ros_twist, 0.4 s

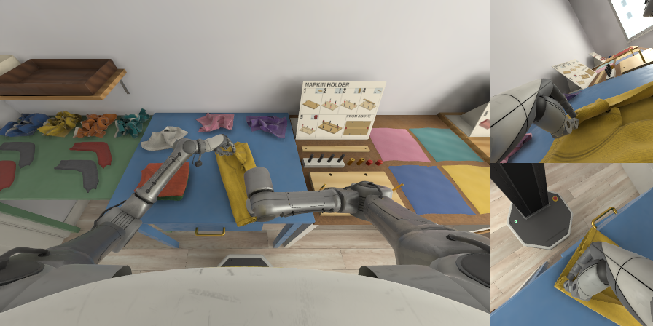R 360 -98 812, 21 -65 -73, -21 70 -68, 0, tips 18 44 132, 18 60 134, 7 48 68, -11 46 60. L 641 64 830, 17 -52 -84, -47 70 -53, 0, tips 17 -42 133, 18 -58 134, 7 -49 67, -11 -47 60. Base. Head 0 54. Camera 128 1 1450, 58 0 -81, 0 -100 0

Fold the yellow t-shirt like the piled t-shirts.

right_twist: {linear: {x: 0.000, y: 0.003, z: -0.004}, angular: {x: -0.06, y: -0.02, z: 0.00}}
right_gripper: {position: 0.000}
right_thumb: {thumb_x: 0.000, thumb_y: 0.000, thumb_z: 0.000}
right_index: {index_x: 0.000, index_y: 0.000, index_z: 0.000}
right_middle: {middle_x: 0.000, middle_y: 0.000, middle_z: 0.000}
right_ring: {ring_x: 0.000, ring_y: 0.000, ring_z: 0.000}
left_twist: {linear: {x: -0.003, y: 0.011, z: -0.015}, angular: {x: -0.02, y: 0.00, z: 0.01}}
left_gripper: {position: 0.000}
left_thumb: {thumb_x: 0.000, thumb_y: 0.000, thumb_z: 0.000}
left_index: {index_x: 0.000, index_y: 0.000, index_z: 0.000}
left_middle: {middle_x: 0.000, middle_y: 0.000, middle_z: 0.000}
left_ring: {ring_x: 0.000, ring_y: 0.000, ring_z: 0.000}
cmd_vel: {linear: {x: 0.000, y: 0.000}, angular: {z: 0.000}}
head: {pan: 0.00, tilt: 0.00}
